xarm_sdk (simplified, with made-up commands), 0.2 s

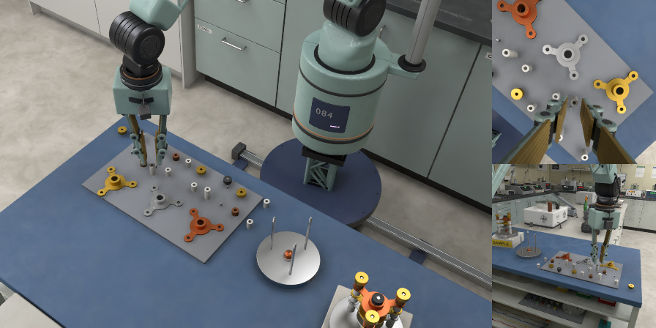R 710 -342 939, 0 0 -100, 36 -93 0, 26. Base. Camera 1555 172 1939, -65 -21 -73, -34 94 4
arm.set_servo_cartesian([710.1, -341.9, 938.9, -180.0, 0.2, 21.0])
arm.set_gripper_position(124)
base.move(0.0, 0.0, 0.0)

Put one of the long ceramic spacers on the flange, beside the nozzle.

arm.set_servo_cartesian([711.0, -342.3, 923.9, -180.1, 0.2, 20.9])
base.move(0.0, 0.1, 0.0)
